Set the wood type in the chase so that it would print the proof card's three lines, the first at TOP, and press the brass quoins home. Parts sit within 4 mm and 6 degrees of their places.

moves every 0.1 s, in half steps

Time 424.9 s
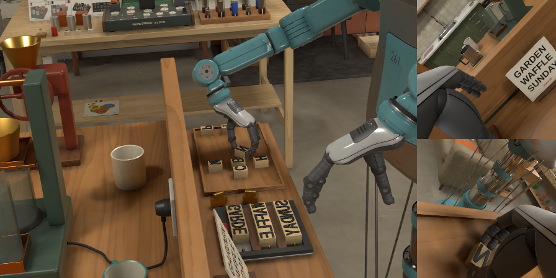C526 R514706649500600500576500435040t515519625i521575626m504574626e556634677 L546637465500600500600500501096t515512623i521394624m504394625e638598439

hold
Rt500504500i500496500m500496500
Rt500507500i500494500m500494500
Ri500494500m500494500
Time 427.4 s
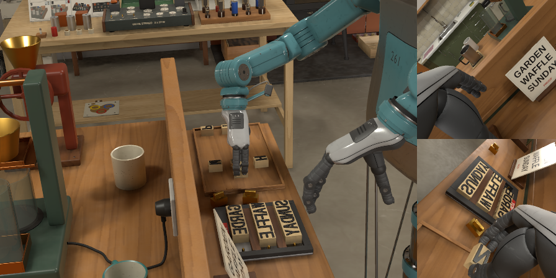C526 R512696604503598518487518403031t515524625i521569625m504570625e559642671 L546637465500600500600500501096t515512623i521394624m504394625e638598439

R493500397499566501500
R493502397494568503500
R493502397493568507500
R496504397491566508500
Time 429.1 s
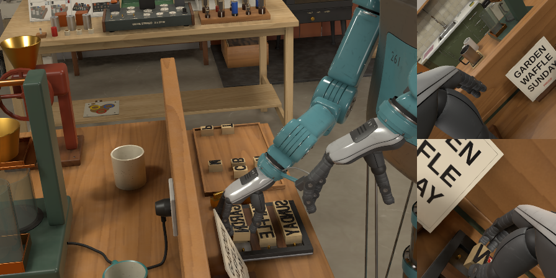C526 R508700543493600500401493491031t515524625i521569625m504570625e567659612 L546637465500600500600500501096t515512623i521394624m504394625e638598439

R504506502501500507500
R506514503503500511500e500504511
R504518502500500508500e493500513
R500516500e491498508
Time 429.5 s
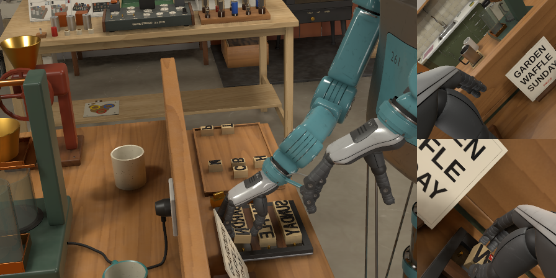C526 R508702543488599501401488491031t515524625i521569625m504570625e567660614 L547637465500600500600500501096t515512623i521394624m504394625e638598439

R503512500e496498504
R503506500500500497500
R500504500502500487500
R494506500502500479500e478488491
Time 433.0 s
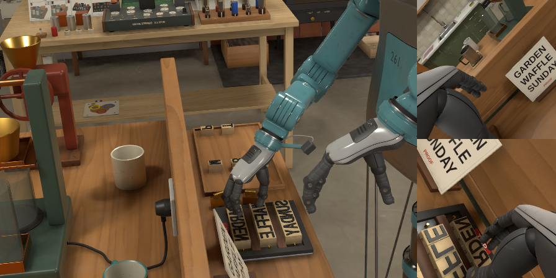C526 R514697563498600501416499446041t515519625i521575626m504574626e560656645 L546637465500600500600500501096t515512623i521394624m504394625e638598439

R532500594500434497500
R529502594500434497500
R529504594499434496500
R526508588499438496500
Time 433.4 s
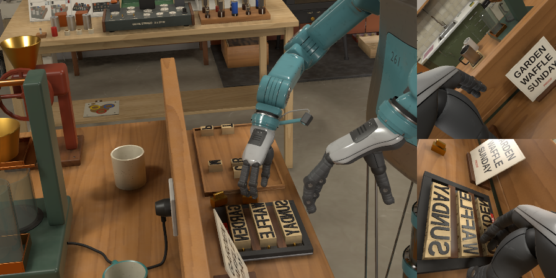C526 R521698583499600501451500413040t515520625i521575626m504574626e559643671 L546637465500600500600500501096t515512623i521394624m504394625e638598439

R519510570499452499500
R512512547499468499500
R505508523
hold
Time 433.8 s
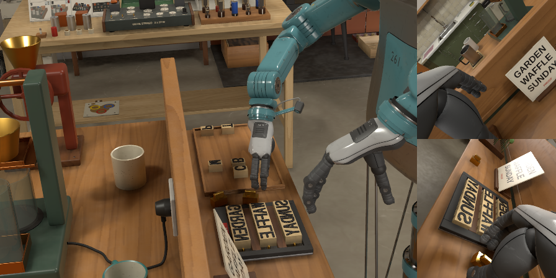C526 R524700593500600500474500403040t515520625i521575626m504574626e559634680 L546637465500600500600500501096t515512623i521394624m504394625e638598439

hold
R483494494501498499500t500503500i500498500m501498500
R469490488501496499500t500508500i500492500m501492500
R464498485500496500500t500502500i500494500m500494500
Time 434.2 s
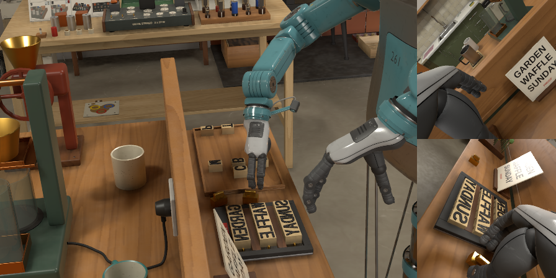C526 R521699592500600500475501403034t515523625i521572626m504572626e557634678 L547637465500600500600500501096t515512623i521394624m504394625e638598439

R466510485500496500500t500506499i500496499m500498499
R480508491t500503500i500497500m500497500
Rt500505500i500495500m500495500
R500500500t500504500
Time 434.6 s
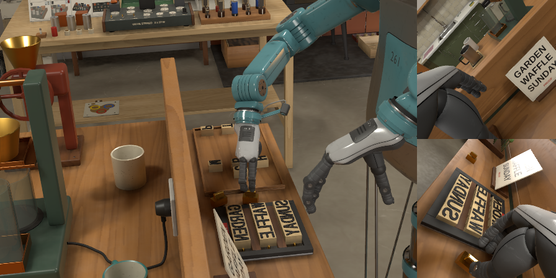C526 R516700590500600501477501403023t515528625i521566626m504566626e555635674 L546637465500600500600500501096t515512623i521394624m504394625e638598439

Rt500504499i500497499m500499499
Rt501510497i499494498m500497499
R499508501t500502500i500499500m500499500
R499522501t500504499i500497500m500497500
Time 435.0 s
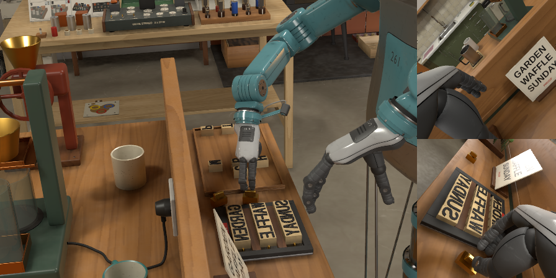C526 R516700590500600500477501403012t516535623i521560624m504563625e555636674 L546637465500600500600500501096t515512623i521394624m504394625e638598439

R500528500t500508498i500494499m500496499
R500524500t499496501i500502501m500500501
R501516501m500502501
Rt499492502i500505501
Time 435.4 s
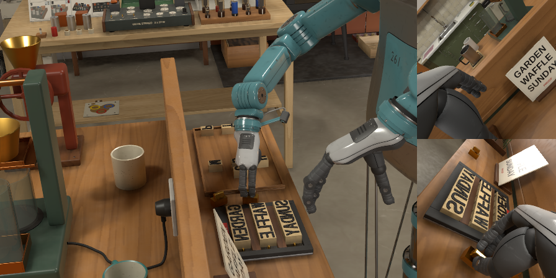C526 R516705591500600500477501403013t515533624i521561625m504562625e555637673 L546637465500600500600500501096t515512623i521394624m504394625e638598439

Rt500497501
hold
hold
Rt500507500i500495500m500494500
hold
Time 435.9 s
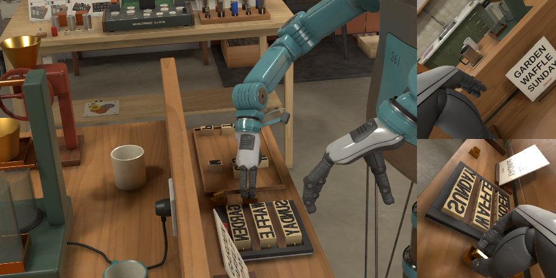C526 R516705591500600500477501403012t515533625i521561626m504560626e555637673 L546637465500600500600500501096t515512623i521394624m504394625e638598439

Rt500507500i500494500m500494500
Rt500506500i500494500m500494500
Rt500501500i500494500m500499500
Rt501506498i500497499m500498499
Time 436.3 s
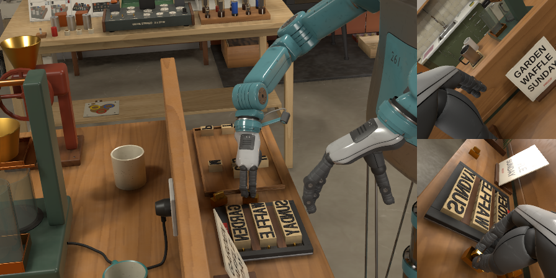C526 R516705590500600500477500403005t515536626i521556626m504556627e555637673 L546637465500600500600500501096t515512623i521394624m504394625e638598439

Rt502514495i499493497m500496497
Rt502521492i499490495m500493496
Rt502521491i499488494m500492496
Rt502521492i499487495
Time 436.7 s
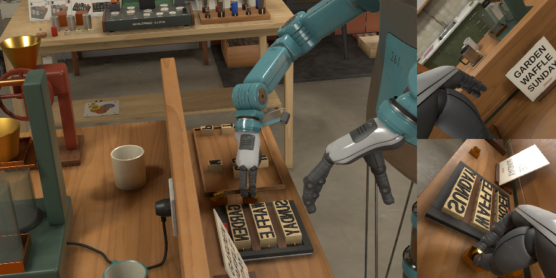C526 R516706591500600501477501403003t515539624i521556625m503556625e555637673 L546637465500600500600500501096t515512623i521394624m504394625e638598439

R499496499
R499492499
R500474500
R500446500
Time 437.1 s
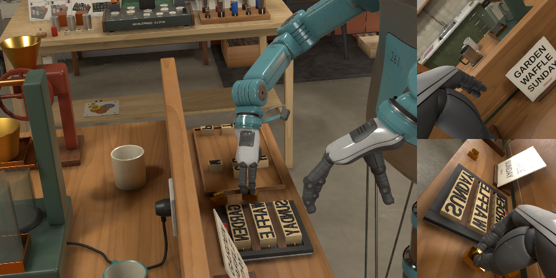C526 R516702591500600501477501403003t515539624i520556626m503556625e555637674 L546637465500600500600500501096t515512623i521394624m504394625e638598439

R497438489500498500500
R495452469499494501500
R493472443499490501500
R491488421500486503500
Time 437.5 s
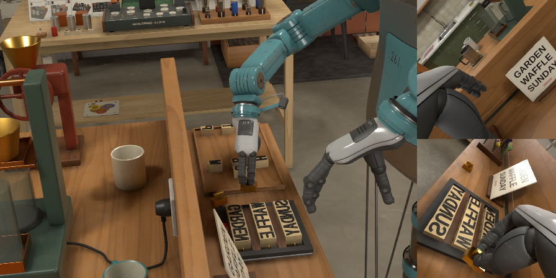C526 R515693582499600500482500402003t515539624i520556626m503556625e551635671 L546637465500600500600500501096t515512623i521394624m504394625e638598439

R488498406501484504500
R487500402501482504500
R488500404500482503500t501520492i500486494
R488498404500482503500e467502410
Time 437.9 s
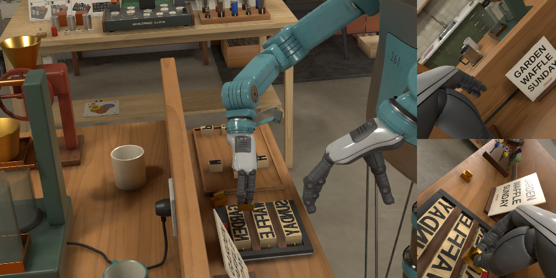C526 R512693562497600500495500400003t515539624i521556626m503556625e544639652 L546637465500600500600500501096t515512623i521394624m504394625e638598439

R490502402498484504500e471498406
R488508404500484506500
R491514415500484506500
R493516432498488504500
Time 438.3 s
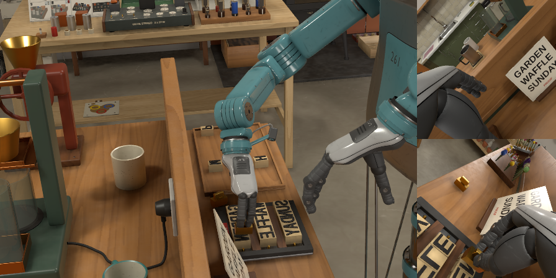C526 R510695542494600500507500400003t515539624i522556626m503556626e539639632 L546637465500600500600500501096t515512623i521394624m504394625e638598439

R495512457499492501500
R498504483
hold
hold
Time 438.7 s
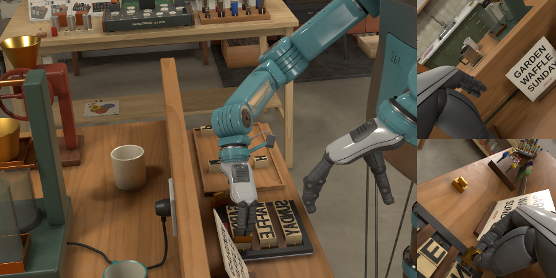C526 R509696539494600500510500400003t515539624i522556626m503556626e539639625 L546637465500600500600500501096t515512623i521394624m504394625e638598439

hold
R504512502494500508500
R506522503490498515500
R506524503491498511500
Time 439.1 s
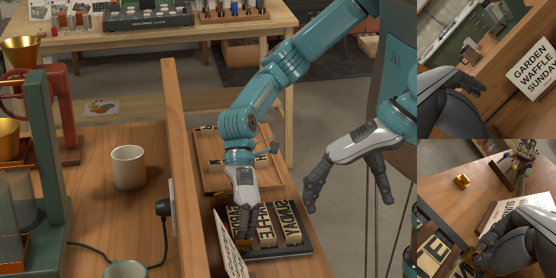C526 R510699539487599495511496401003t515539624i522556626m503556626e541641628 L546637465500600500600500501096t515512623i521394624m504394625e638598439

R501518501
R503512500
R503504500500500497500
R497504500502500487500
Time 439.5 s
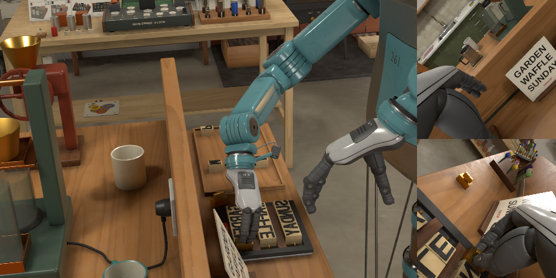C526 R510702539489599494511496401003t515539624i522556626m503556626e542642628 L546637465500600500600500501096t515512623i521394624m504394625e638598439

R492506500502500479500
R492508500502500482500
R494508500
R497506500500500497500
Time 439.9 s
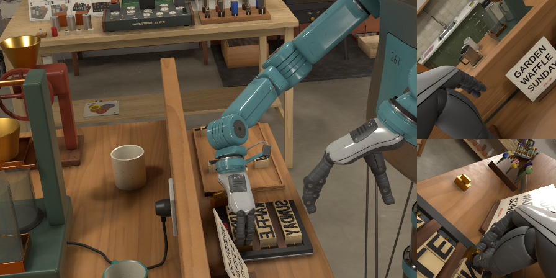C526 R509703539499600495510495401002t515539624i522556626m503556626e541641624 L547637465500600500600500501096t515512623i521394624m504394625e638598439

hold
hold
hold
hold
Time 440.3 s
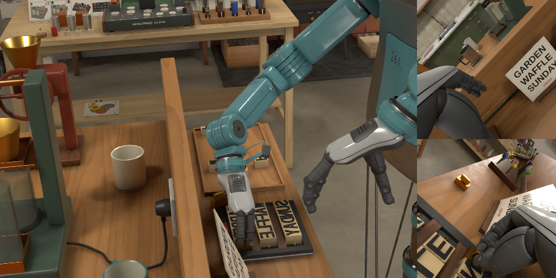C526 R509703539499600495510495401002t515539624i522556626m503556626e541641623 L547637465500600500600500501096t515512623i521394624m504394625e638598439

Rt500510496i499493497m501496498
R500504500t501500500i500499500m500499500
Rt500499500i500501500m500501500
Rt500499500i500502500m500502500
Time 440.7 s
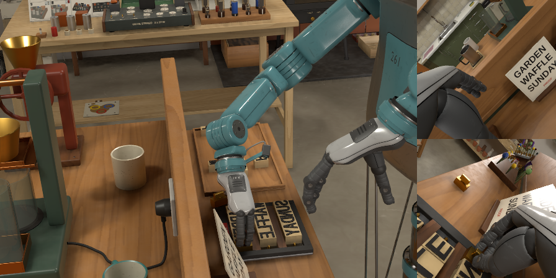C526 R509703538499600495510495401005t515537625i522557626m503557626e541641623 L546637465500600500600500501096t515512623i521394624m504394625e638598439

R500504503t500498500i500502500m500502500
Rt500497500i500502500m500503500
R500502503t500493500i500505500m500505500
Rt500492500m500504499
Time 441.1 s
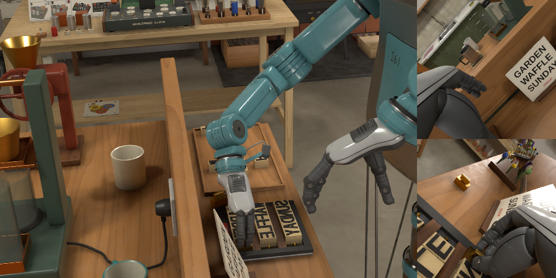C526 R509703539499600495510495401013t515534624i522561626m503562626e541641623 L546637465500600500600500501096t515512623i521394624m504394625e638598439

R500500503t500492500i500502499
R500496500t500494500
R500480500m501500500
R500468500500502500500t500501500
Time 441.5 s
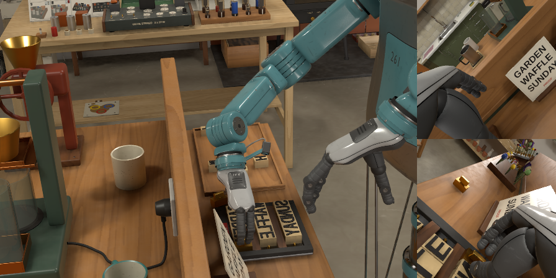C526 R509700539499600495510495401021t515527624i522562625m504563625e541641624 L546637465500600500600500501096t515512623i521394624m504394625e638598439

R497474508500512500500t500503500
R494486520500526500500
R492496532500546500500
R490500542501562499500
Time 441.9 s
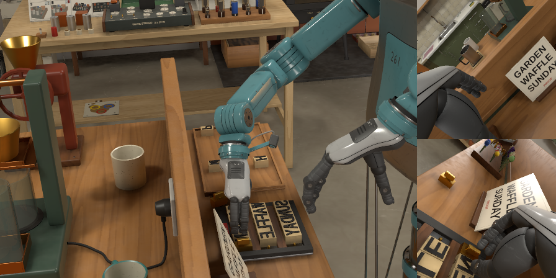C526 R508697543498600496491496401018t515530624i522562625m504563625e541641632 L546637465500600500600500501096t515512623i521394624m504394625e638598439

R490502551501572499500
R487500553501578499500
R486500555500580500500
R486500555500582500500
